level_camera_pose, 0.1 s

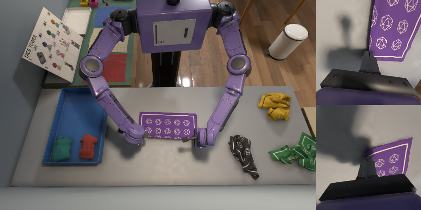R -106 944 240, 5 98 20, 5 -20 98, 2. L 197 944 225, -9 98 20, 6 -20 98, 2. Base. Camera 1757, -1 91 42, 100 1 0
R474736310505598520505480598002 L549736306491598520506480598002 B500500500

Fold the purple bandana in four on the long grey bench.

R473738306505598517505483598001 L549738302492598518506483598001
